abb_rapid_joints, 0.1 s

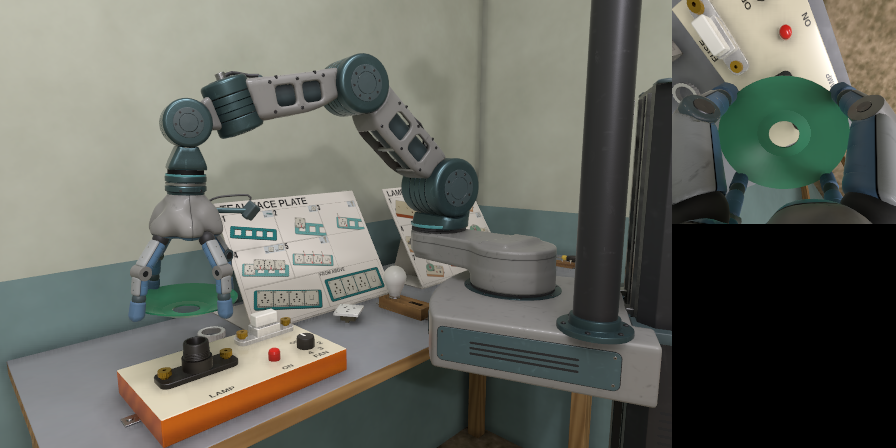R joints 27 -82 39 71 4 67 -32, 498 319 159, 5 3 -100, 11 99 4, 149, tips 0 -83 158, 83 0 158, 0 84 159, -84 0 158. Torso joints 591. Base. Camera -25 831 374, 45 -88 -15, -89 -45 -2
MoveAbsJ [27.0,-81.8,38.8,71.2,3.6,66.6,-32.2], vmax, fine, tool0;
g_MoveTo 148.6;
Set_thumb [0.0,-83.1,158.3];
Set_index [83.5,0.0,158.2];
Set_middle [0.0,84.4,158.5];
Set_ring [-84.0,0.0,158.4];
Set_torso [591.1];
Set_base [0.0,0.0,0.0];

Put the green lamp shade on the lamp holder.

MoveAbsJ [24.3,-80.2,40.1,70.2,0.9,69.9,-27.7], vmax, fine, tool0;
g_MoveTo 133.7;
Set_thumb [0.0,-74.2,160.3];
Set_index [67.5,1.0,161.2];
Set_middle [0.0,69.4,161.5];
Set_ring [-68.0,1.0,161.4];
Set_base [0.1,0.0,0.0];
